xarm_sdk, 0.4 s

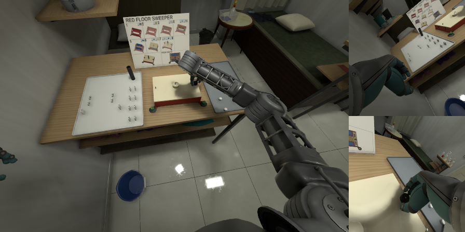R 641 -368 916, 0 0 -100, 26 -97 0, 34, tips 15 22 124, 24 71 125, 6 71 125, -10 42 60. L 449 407 1080, 1 1 -100, -95 30 -1, 28, tips 15 -25 125, 24 -69 126, 7 -69 126, -10 -40 66. Base. Head -25 61. Camera 219 -27 1445, 43 -20 -88, -42 -91 0
right.set_servo_cartesian([640.6, -367.8, 916.5, -179.7, 0.1, 15.0])
right.set_gripper_position(299)
right.move_thumb(15.3, 22.4, 124.4)
right.move_index(23.7, 71.3, 124.9)
right.move_middle(6.0, 71.1, 125.2)
right.move_ring(-9.8, 42.1, 59.7)
left.set_servo_cartesian([449.5, 407.0, 1079.9, -179.6, 0.5, -107.4])
left.set_gripper_position(252)
left.move_thumb(14.9, -25.1, 124.7)
left.move_index(23.6, -68.6, 125.5)
left.move_middle(6.5, -68.6, 125.6)
left.move_ring(-9.8, -40.0, 65.7)
base.move(0.0, 0.0, 0.0)
head.move(-24.9, 61.4)

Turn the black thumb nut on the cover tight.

right.set_servo_cartesian([640.8, -368.3, 916.6, -179.7, 0.1, 46.5])
right.set_gripper_position(292)
right.move_thumb(15.5, 22.4, 124.4)
right.move_index(23.7, 70.6, 124.8)
right.move_ring(-9.8, 40.8, 65.5)
left.set_servo_cartesian([449.5, 407.0, 1080.0, -179.6, 0.5, -107.4])
left.set_gripper_position(254)
left.move_thumb(15.0, -24.5, 124.9)
left.move_middle(6.5, -68.8, 125.9)
left.move_ring(-9.8, -39.9, 65.8)
base.move(0.0, 0.1, 0.0)
head.move(-24.7, 61.4)
